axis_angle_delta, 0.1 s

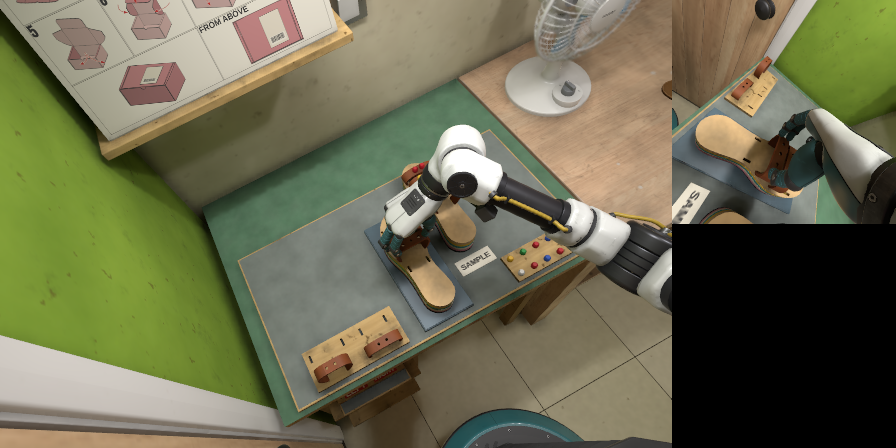R 480 -369 132, 1 0 -100, 63 78 1, 53, tips 15 13 124, 24 80 125, 6 82 125, -10 40 66, -21 39 60. Base. Camera 348 -29 896, 33 -37 -87, -90 -40 -17

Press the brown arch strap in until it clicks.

position: -0.3 -0.2 -1.6; rotation: 0.45 0.89 0.00 0.8; gripper: 3.8; thumb: 0.1 0.5 0.1; index: 0.0 -0.3 0.0; middle: 0.0 -0.2 0.0; ring: 0.0 0.0 -0.1; little: 0.0 0.0 -0.1
base: 0.0 0.0 0.0
